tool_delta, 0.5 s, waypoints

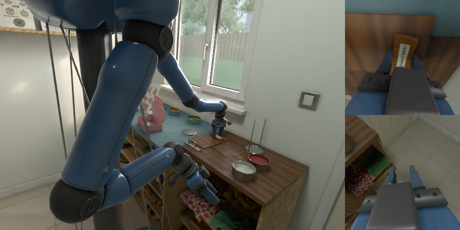R 172 486 528, 70 71 -10, -6 -9 -99, 39. L 354 574 1218, 0 100 0, 89 0 45, 51. Base. Camera 1416, 2 33 94, 100 -5 0

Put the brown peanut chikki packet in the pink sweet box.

R500500500 L503498448499500500495 B500500500
